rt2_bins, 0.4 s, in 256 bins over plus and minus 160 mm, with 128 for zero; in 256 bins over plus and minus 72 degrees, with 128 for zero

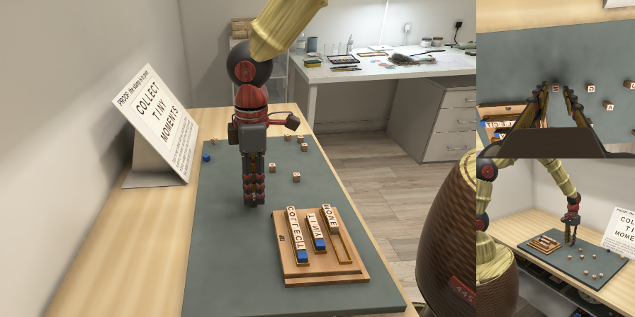R 491 -320 64, -1 0 -100, -38 -93 0, 32. Camera 703 157 472, -30 -80 -53, -93 38 -5

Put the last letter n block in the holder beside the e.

0 128 128 118 128 128 128 193
